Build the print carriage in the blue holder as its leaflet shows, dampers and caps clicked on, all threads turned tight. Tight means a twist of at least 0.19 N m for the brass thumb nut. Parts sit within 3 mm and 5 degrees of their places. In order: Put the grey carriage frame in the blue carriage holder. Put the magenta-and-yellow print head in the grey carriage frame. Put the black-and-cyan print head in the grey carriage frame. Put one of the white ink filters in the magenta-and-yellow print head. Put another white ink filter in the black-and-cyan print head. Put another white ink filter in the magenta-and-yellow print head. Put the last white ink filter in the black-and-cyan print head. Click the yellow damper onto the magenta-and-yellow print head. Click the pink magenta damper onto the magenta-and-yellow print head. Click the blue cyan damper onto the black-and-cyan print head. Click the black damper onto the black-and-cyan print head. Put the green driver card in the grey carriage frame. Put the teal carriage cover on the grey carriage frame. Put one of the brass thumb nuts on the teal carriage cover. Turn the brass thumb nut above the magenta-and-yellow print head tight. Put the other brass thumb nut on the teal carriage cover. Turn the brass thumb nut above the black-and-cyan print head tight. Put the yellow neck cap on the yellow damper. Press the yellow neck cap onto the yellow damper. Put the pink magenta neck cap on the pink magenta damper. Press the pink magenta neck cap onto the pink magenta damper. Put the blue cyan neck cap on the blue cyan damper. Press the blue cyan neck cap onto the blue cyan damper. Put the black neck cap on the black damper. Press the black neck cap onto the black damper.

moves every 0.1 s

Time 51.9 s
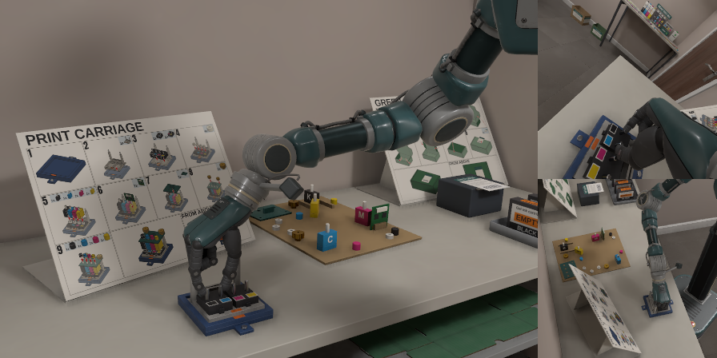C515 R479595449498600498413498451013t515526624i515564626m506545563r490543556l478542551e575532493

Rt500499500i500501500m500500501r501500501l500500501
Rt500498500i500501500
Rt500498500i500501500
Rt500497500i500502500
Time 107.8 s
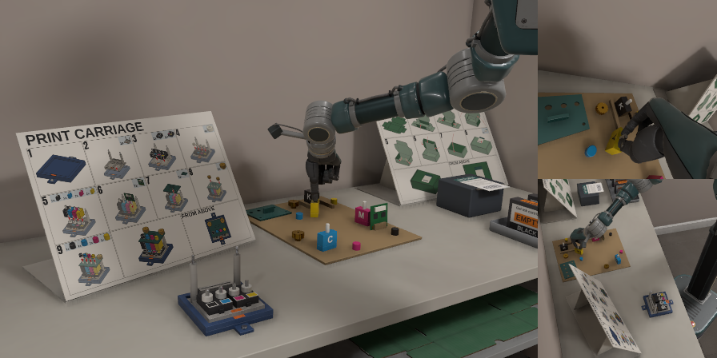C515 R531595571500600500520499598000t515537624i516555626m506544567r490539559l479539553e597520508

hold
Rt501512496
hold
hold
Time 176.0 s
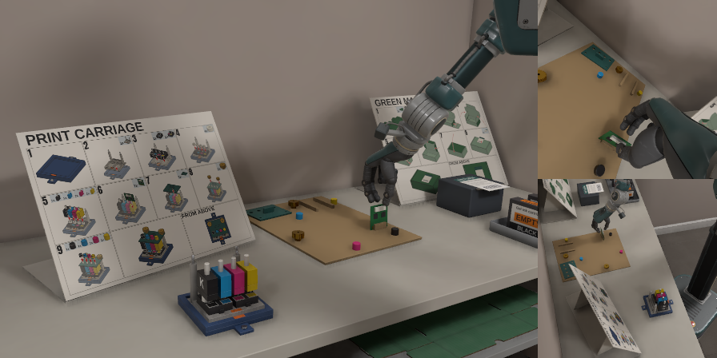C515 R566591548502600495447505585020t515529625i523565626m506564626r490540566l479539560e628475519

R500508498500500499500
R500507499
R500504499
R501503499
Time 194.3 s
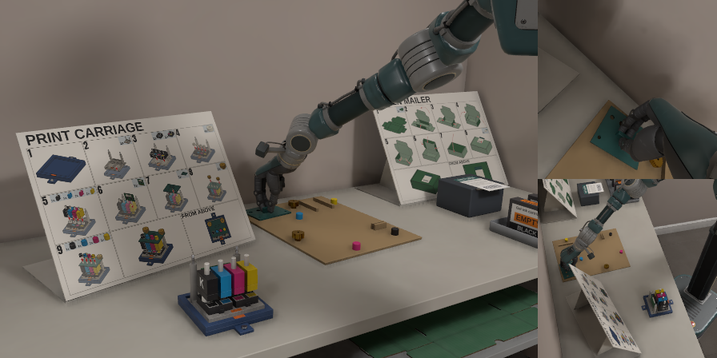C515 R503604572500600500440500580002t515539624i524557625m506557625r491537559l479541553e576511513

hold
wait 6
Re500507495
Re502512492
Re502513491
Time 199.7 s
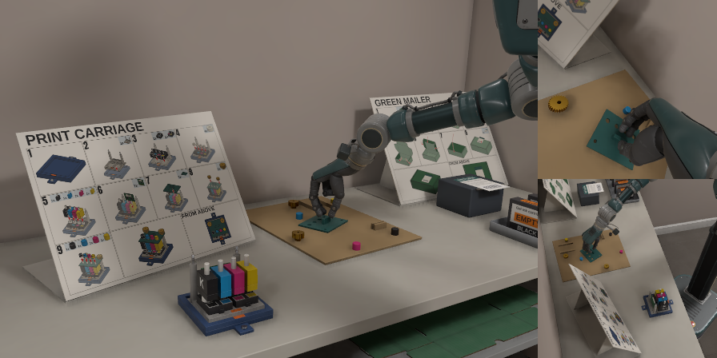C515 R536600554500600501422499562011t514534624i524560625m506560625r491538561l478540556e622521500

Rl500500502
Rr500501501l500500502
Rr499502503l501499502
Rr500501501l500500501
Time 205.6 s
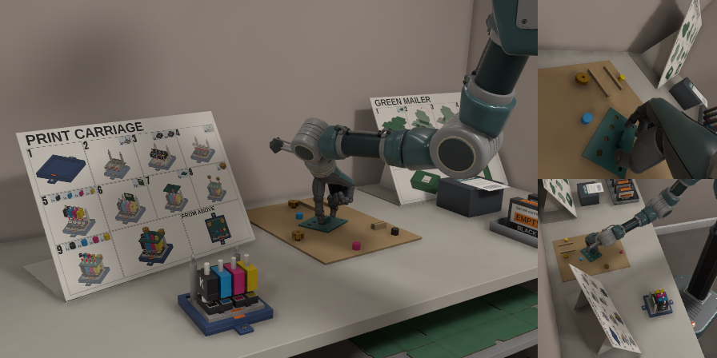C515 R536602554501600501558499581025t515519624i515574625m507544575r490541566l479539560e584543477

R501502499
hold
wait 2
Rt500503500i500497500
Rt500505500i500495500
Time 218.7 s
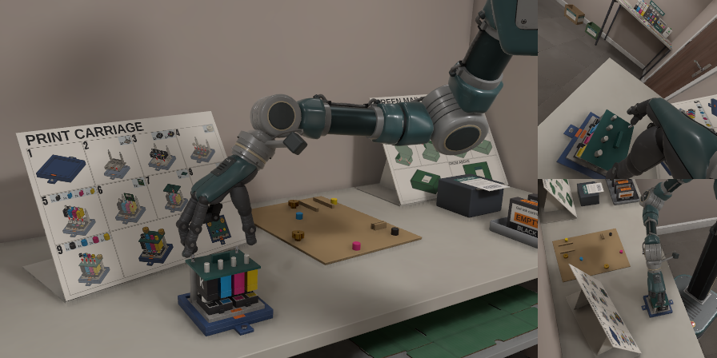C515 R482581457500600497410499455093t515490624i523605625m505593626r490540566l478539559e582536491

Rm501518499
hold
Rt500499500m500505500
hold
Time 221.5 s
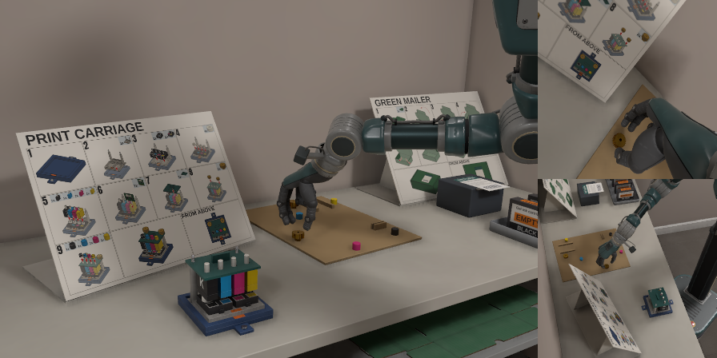C515 R518597528499600499434500575035t515522624i524571625m506571625r490540566l479539560e613538484

R502510503501501500500
hold
R501501498
hold
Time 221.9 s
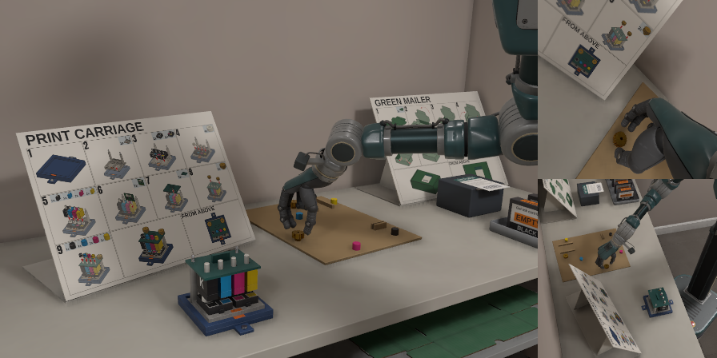C515 R518599529499600500434500575035t515522624i524571625m506571625r490540566l479539560e613538483

hold
R500502500
R500506500501501499500
R500508499
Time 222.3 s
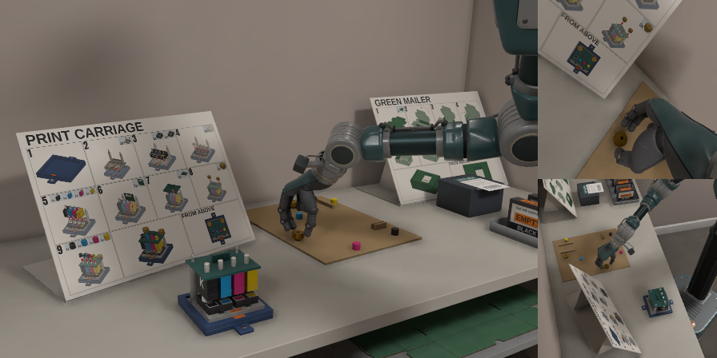C515 R518601529500600500435500576035t515522624i524571625m506571625r490540566l479539560e612539483

R500507498
R501505499
R501503499
hold
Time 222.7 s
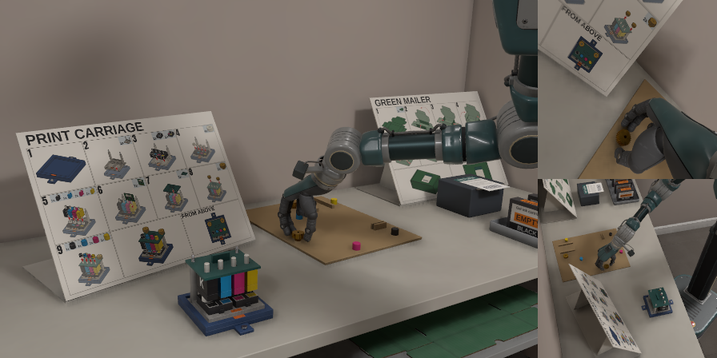C515 R518603529500600500435500576035t515522624i524571625m506571625r490540566l479539560e611539482

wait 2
Rt500505500i500496500m500495500
hold
Ri500496500m500495500
Rt500503500i500496500m500495500
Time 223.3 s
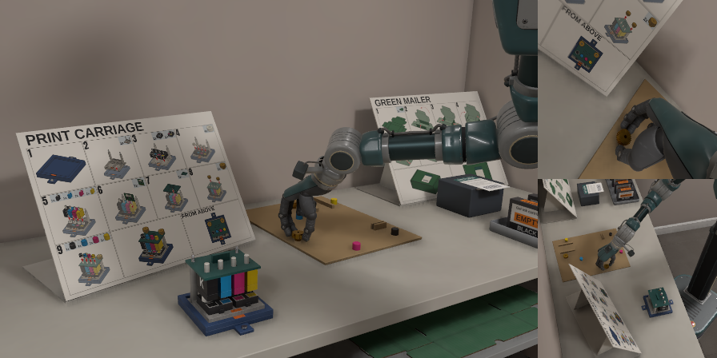C515 R518603529500600501435500576026t515526624i524568625m506567625r490540566l479539560e611539482

Rt500503500i500496500m500495500
Rt500503500i500496500m500495500
Rt500503500i500496500m500495500
Rt500499500i500496500m500499499
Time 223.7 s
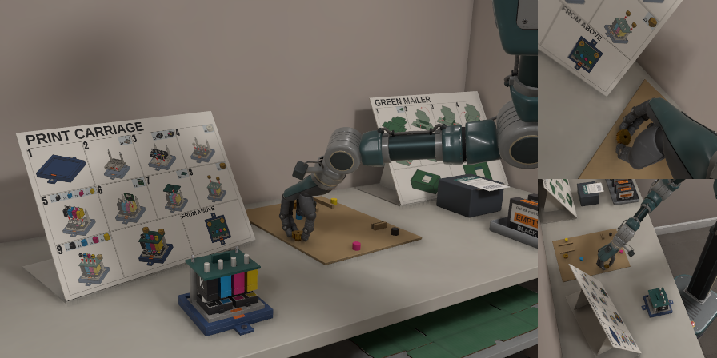C515 R518603529500600501435500576019t515528624i524563625m506562626r490540566l479539560e611539482

Ri500495500
Rt500505499i499499500m500497499
Rt501514497i499497499m500493498r500500497l500500498
hold
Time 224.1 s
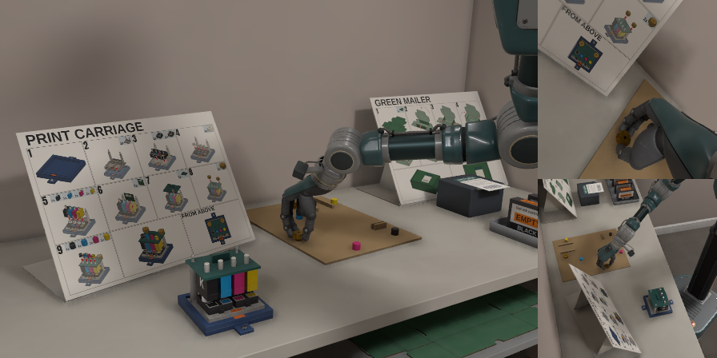C515 R518603529500600501435500576017t515528624i524561626m506560625r490540565l479539559e611539482

R500496499t502514496i499495498m500493497r500500497l501500497
R500490498t501514496i499493498m500492497r500500497l501501497
R497483491t501514496r500500497
R492478479500501500500t501514496r500500497l500500498
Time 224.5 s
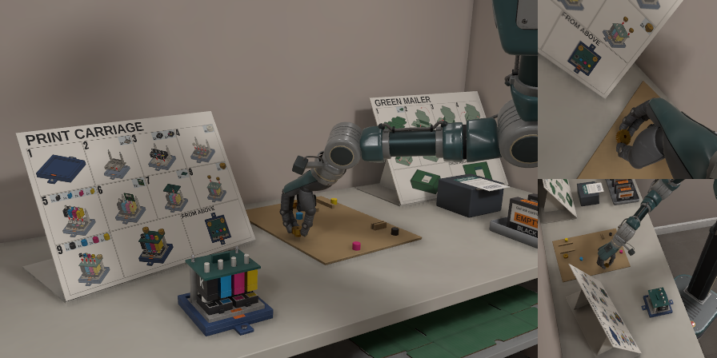C515 R518600528500600501435500576016t515530624i524562626m506560625r490540561l479540556e612539482

R486477466500503500500i498493497r500500497l500500498
R481477456500504500500t501516495i498492497m499491496l500500498
R478478451500505500500t501518494i498491497m499490495r500501497l500501498
R477480449500505500500t502520493m500489495l500501498
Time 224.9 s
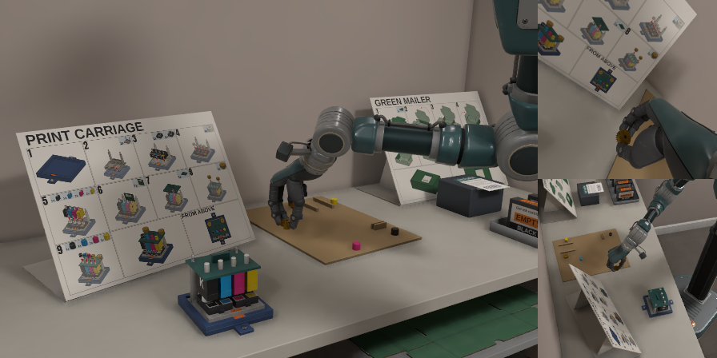C515 R510590512500600501439500579015t515530624i523561625m505560625r490540558l479540553e607544474

R477481449500505500500l500501498
R478482449500505500500m500490496r500501499e475510476
R478483449500505500500i498490496l500501499
R477484448499504500500e472506482
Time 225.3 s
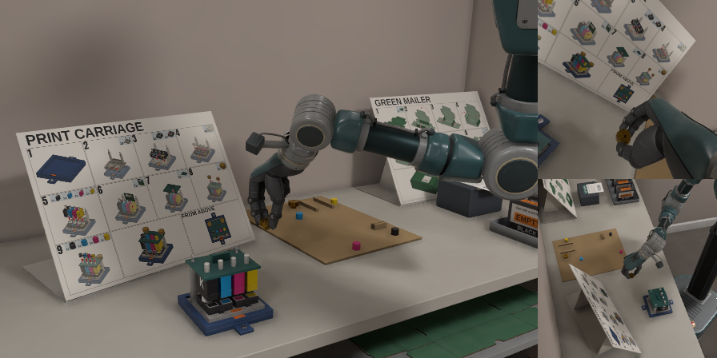C515 R500583491500600501445499584015t516531624i524562625m506560625r490541557l478542551e596549463

R478486449499504500500t501518494r499501499e471501497
R480488453500504500500e471497509
R483493460500504500500e472495510
R486497468e476495507
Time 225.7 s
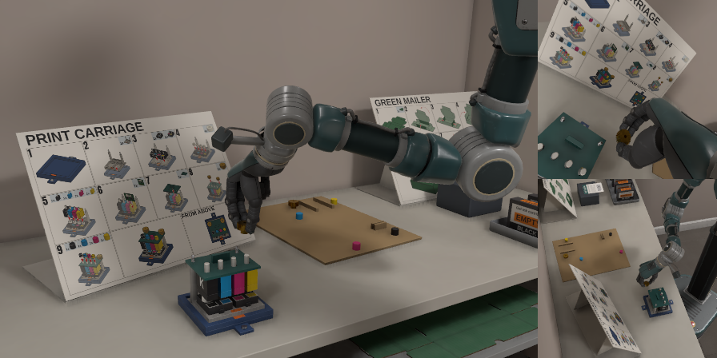C515 R491578471499600501450499587015t516531624i523562625m506559625r490542556l478542551e584548464

R491502477e484497503
R496506488500500500500e493499500
R500507495
hold
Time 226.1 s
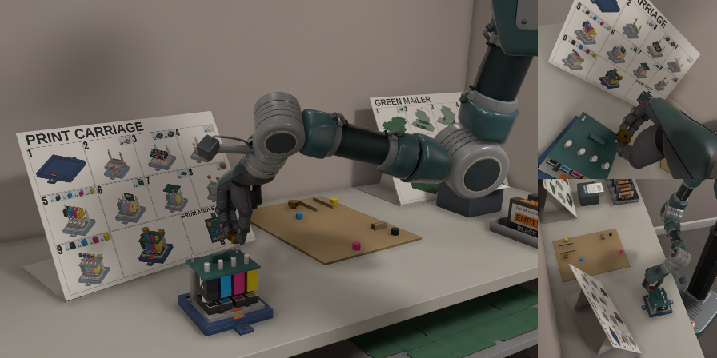C515 R488580466500600501451499587015t516531624i523562625m506559625r490542556l478542551e580548464

hold
hold
R501500500
R501500501t500518494m500489495r500501500
R501501501
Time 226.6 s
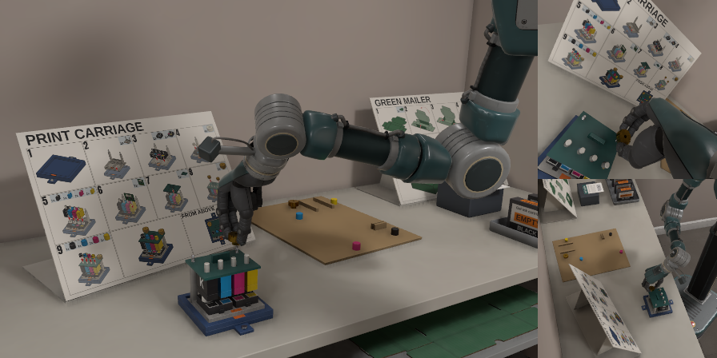C515 R488580466500600500451500587015t516531624i523562625m506559625r490542556l478542551e581548464

R501501499
R501502498
R500503498
R500503499t500519494
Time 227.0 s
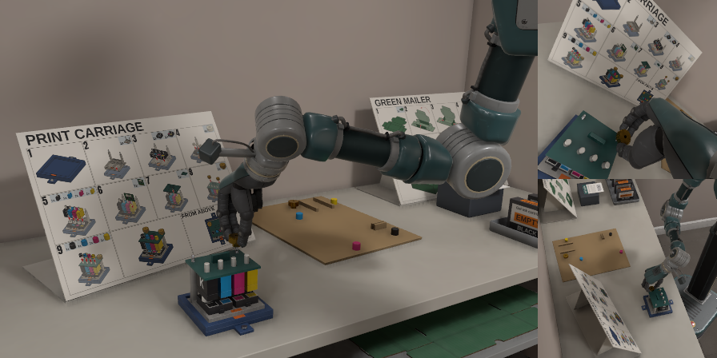C515 R488581466500600500451500587015t515530624i523561625m507559625r490543556l478542551e581548464

R501503499i499491498
hold
hold
hold
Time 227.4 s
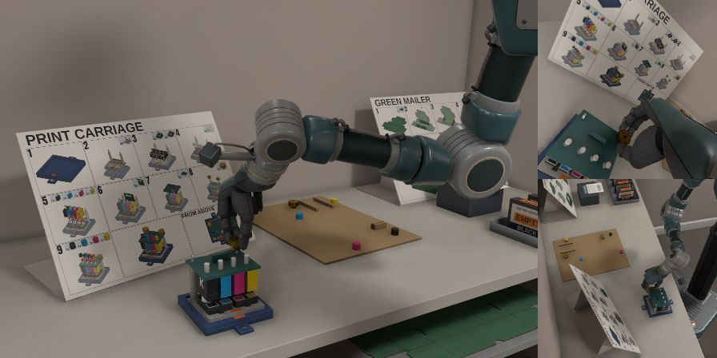C515 R488582466500600500451500587015t514530624i524561625m507560625r490543556l478542551e581548464

R500501499
R500502499
R501502499
R501501498t503519494i498492497
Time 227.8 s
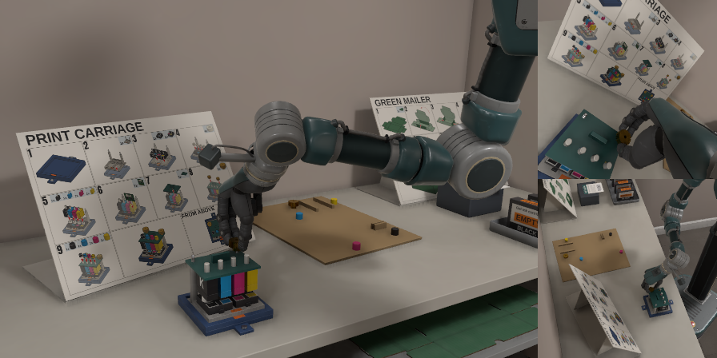C515 R488583466500600500451500587015t514530624i524561625m507560625r490543556l478542551e581548464

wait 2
R500500498t502515496i499494498m499491496
Rt500505499i500498500m500497499
Rt500499500i500501500m500501500
Rt500499500i500501500
Rt500498500i500502500m500502500
Rt500498500i500502500m500502500
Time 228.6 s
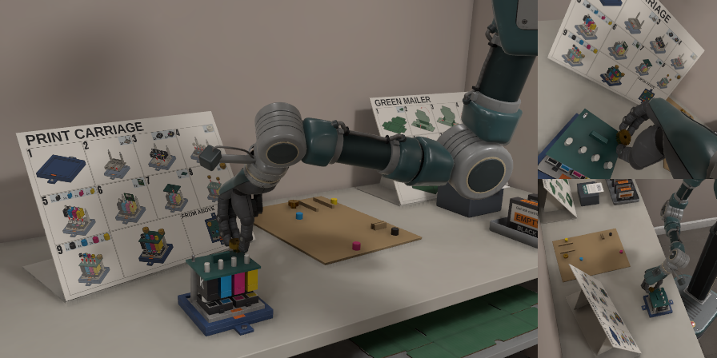C515 R488583466500600500451500587020t514528624i525563626m506562625r490543556l478542551e581548464

Rt500495500i499507500m500507500r500499501l500499501
Rt501495500m500509500r500499502l500500503
Rt501498500r500498506l500499504
R501499499500501500500m500503500r500499504l501498506
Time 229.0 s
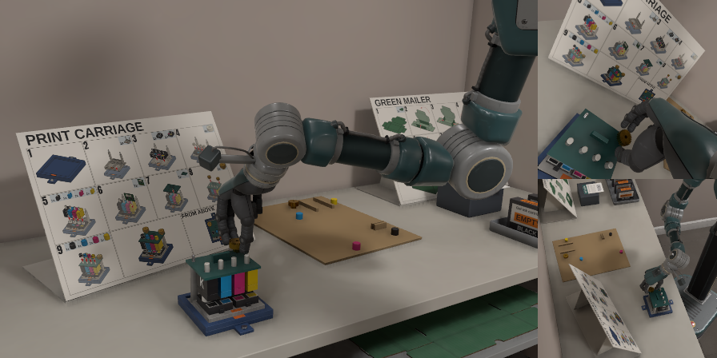C515 R488583466500600500451500587032t515523624i524569626m507571626r490541560l478541554e581548464

hold
R500497499500500500500m500499500r500498503l501500502
R500495499r500498503l500500502
R500492499r500499503
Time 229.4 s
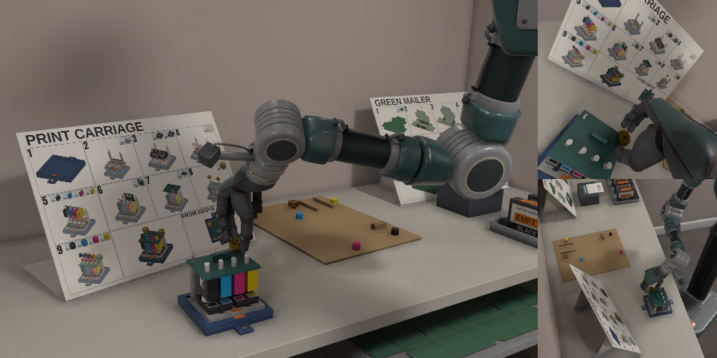C515 R488582466500600500451500587031t515524624i524570626m507570626r490539564l478540558e581548464

R501491499
R501490499r500501501l501499501
R500491499498500499500r500501501
R500492498490500494500r500501501e489497505
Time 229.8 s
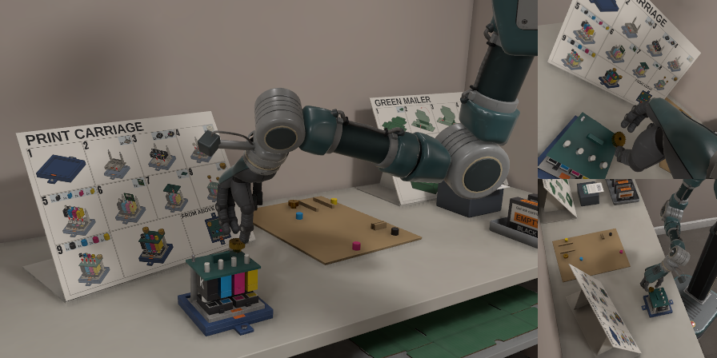C515 R488578466501600497451503587031t515524624i524570626m506570626r490540565l479539560e580548464

R500494497481500488500e481492514
R500495498475500486500e477488521
R501495498474500485500e477488519
R501495497474500485500e478488516
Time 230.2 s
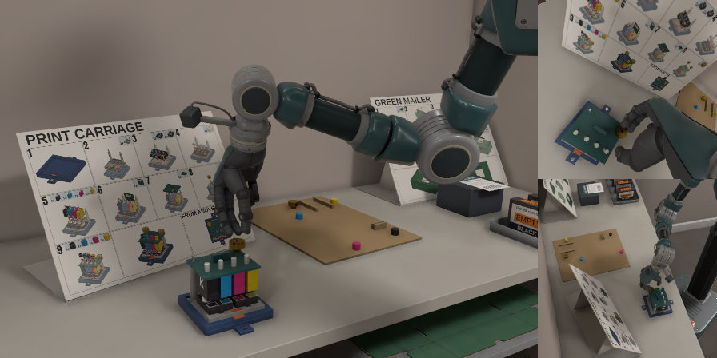C515 R489576464521590463456543579031t515524624i524570626m506570625r490540566l479539560e572544471

R501495496477496485500e478487516
R501496498486478490500e483485520
R502498500495458496500
R502499501499447499500
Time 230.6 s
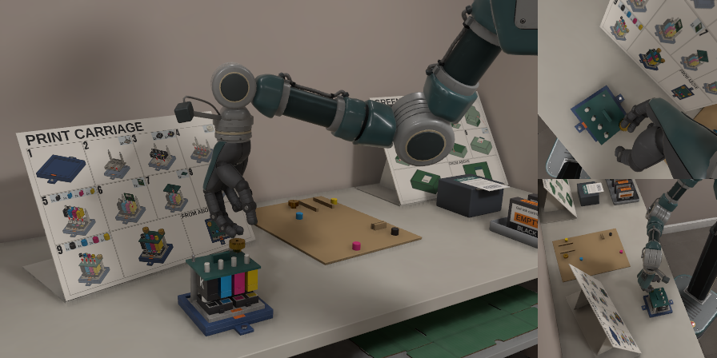C515 R491575464548580463437561548031t515524624i524570626m506570625r490540566l479539560e565538479

R502500500500445500500
R501500500500445501500
R501500501500445501500
R500500502500445500500
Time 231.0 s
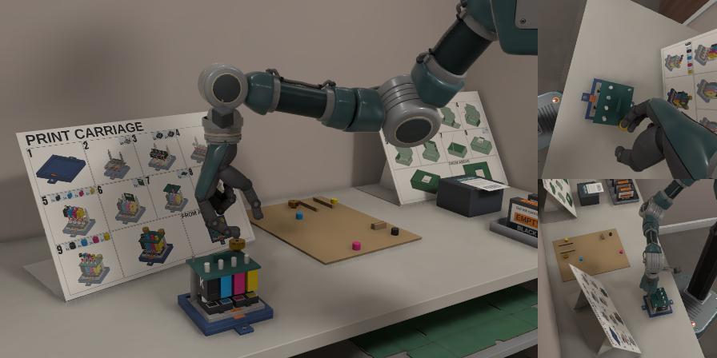C515 R491575467560580510421560487031t515524624i524570626m506570625r490540566l479539560e560531486

R500500502500445500500
R499499500499445500500
R499499500499445500500
R499500500500445500500
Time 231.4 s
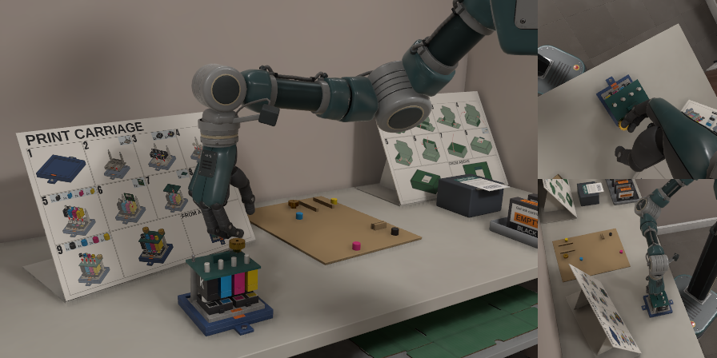C515 R490575469534580550455560434031t515524624i524570626m506570625r490540566l479539560e557526492

R499500500500445500500
R499500500500445500500
R498500499499445500500
R498500499500445500500
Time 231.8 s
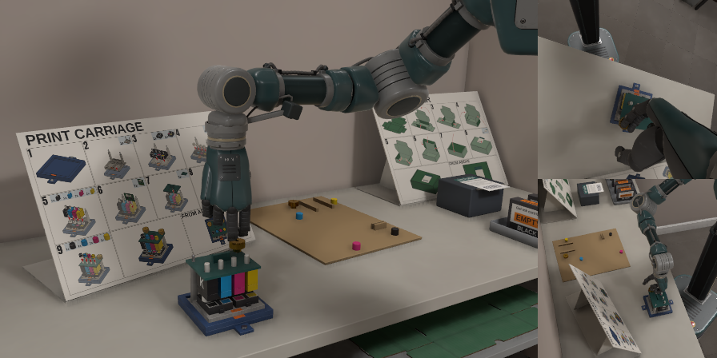C515 R487575470488580559517560422031t515524624i524570626m506570625r490540566l479539560e557521497

R498500498500445500500
R498500498500445500500
R498499497500445499500
R499500497500445499500
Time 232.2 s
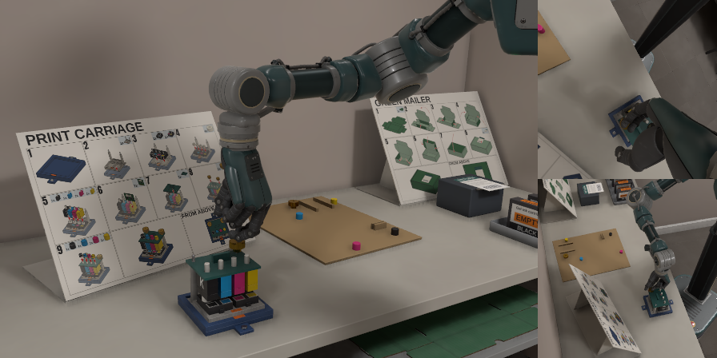C515 R485575468449580532568560458031t515524624i524570626m506570625r490540566l479539560e558515502

R499500497500449500500
R500500497500468500500
R500499498500488500500
hold
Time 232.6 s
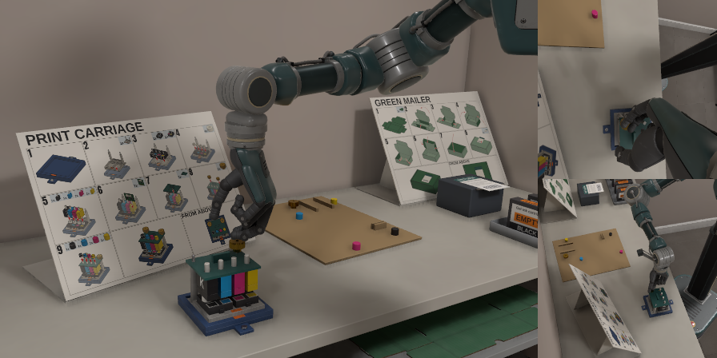C515 R484575467440580510579560487031t515524624i524570626m506570625r490540566l479539560e559512506

R500499499500500500500
hold
R501501499
R502505497
R503509497500504499500
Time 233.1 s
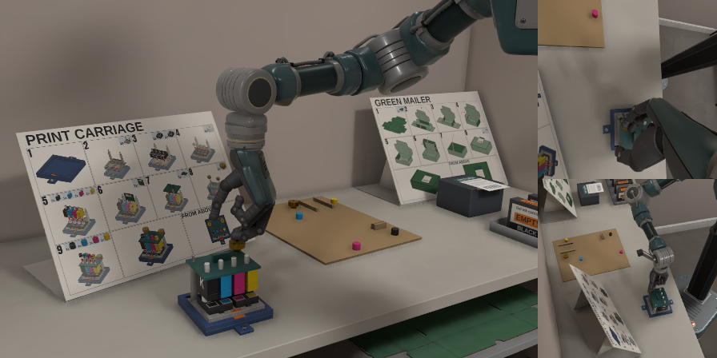C515 R485576467440580510579560487031t515524624i524570626m506570625r490540566l479539560e559512506

R503507498500523499500
R502504499500543500500
R502503500500554500500
R502502500501557500500i501504500m500504501
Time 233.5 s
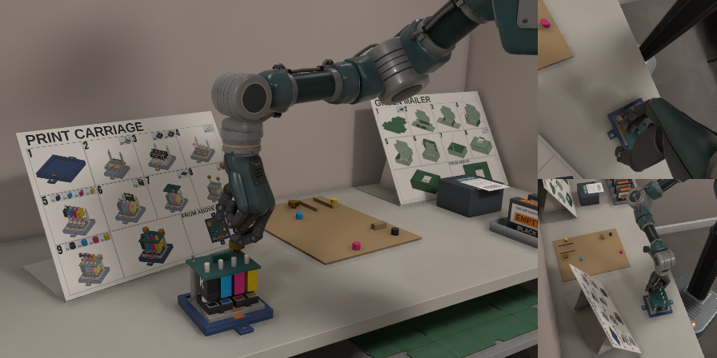C515 R486578468454580537563559450028t515524624i523567625m507567624r490540566l479539560e558516502

R502502500501558500500
R503502500501558501500i501505501m500505502
R503502500501558501500i501505501
R504502500501557500500i501506501m499506502
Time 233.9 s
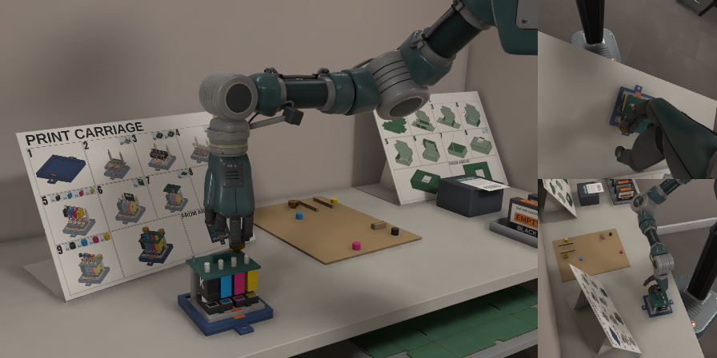C515 R488577469497580560505560420029t515524624i524568625m506568624r490540566l479539560e557522496

R504503499500557500500i501506501
R504503499501558500500m500506502
R504503498501558500500
R504503498501557499500m500506502
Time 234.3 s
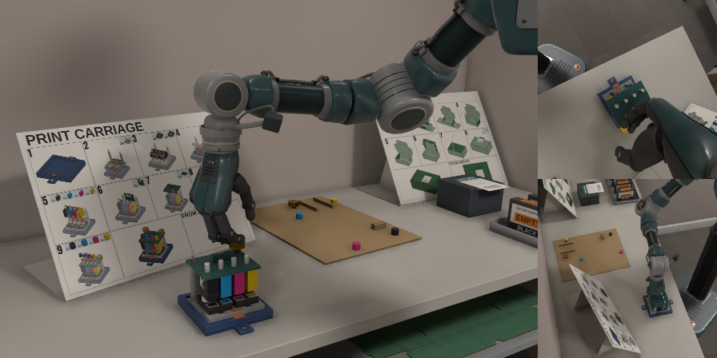C515 R491577468542580543444560442030t515524624i524569625m506569625r490540566l479539560e558527491

R504503497501557499500i501506502
R504504497501557499500m500506503
R503504496501557499500i501506502
R503504496501557499500i501507501m501506502
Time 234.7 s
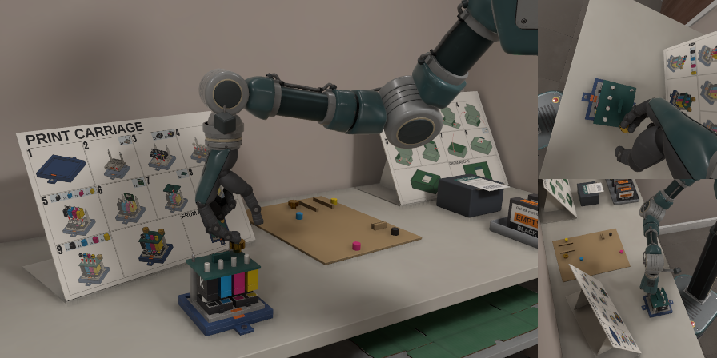C515 R491577466560580498420560502030t515524624i524569626m506569625r490540566l479539560e561533485

R503505496500557499500m501506502
R503505496500557499500
R502505495500557498500
R502505495500557498500
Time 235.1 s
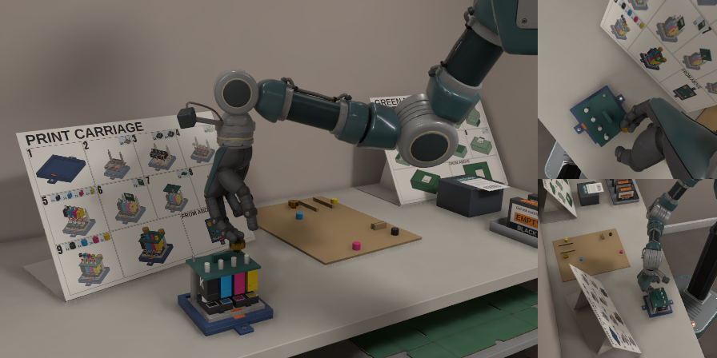C515 R490577463539580455447560560031t515524624i524569626m506570626r490540566l479539560e566539477

R501505496500557499500e511513481
R501506496500557499500e511508491
R501506496499558499500e510505496
R500506497499558499500e508504496
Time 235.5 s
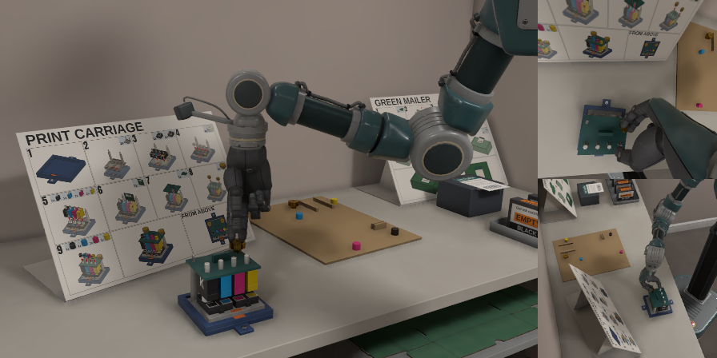C515 R488577463493580441508560580031t515524624i524570626m506570626r490540566l479539560e570543472

R500506497499557499500e506503495
R500505497499557499500e504503494
R500505498499557499500e502503493
R500505498499553500500i500507500m500506501e500505485
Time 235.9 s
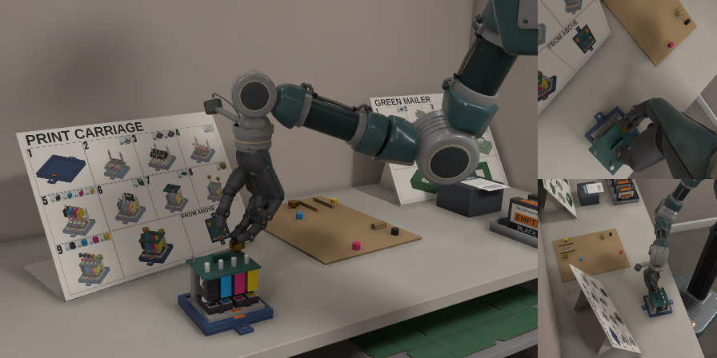C515 R486577464452580465564560548030t515524624i524569625m506569625r490540566l479539560e572544470

R500505497499534500500e500505485
R501505497499514500500
R501505497
Rm500506502
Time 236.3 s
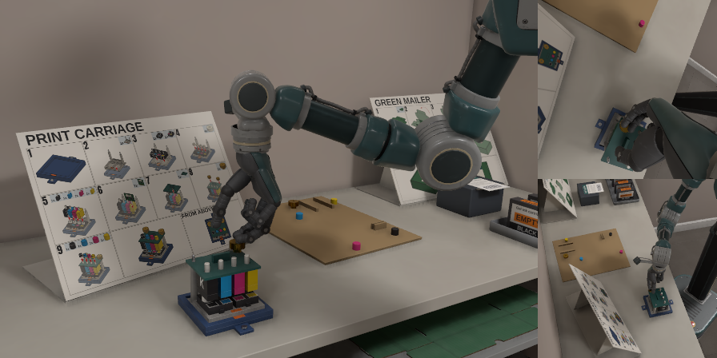C515 R485577465443580481576560526031t515524624i524570625m506570625r490540566l479539560e571545467

R501504497i500507502
R501499497
R501494497500496500500m500506503
R502495497500477500500
